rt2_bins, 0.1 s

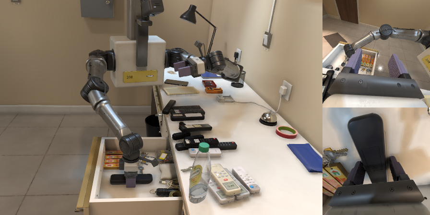R 691 -195 13, 0 0 -100, 97 -22 0, 64. L 533 54 433, -11 -97 -21, -99 12 0, 68. Camera 1651 -418 793, -86 31 -41, 31 95 5

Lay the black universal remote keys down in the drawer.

0 128 128 132 128 128 128 80 128 128 128 128 128 128 71
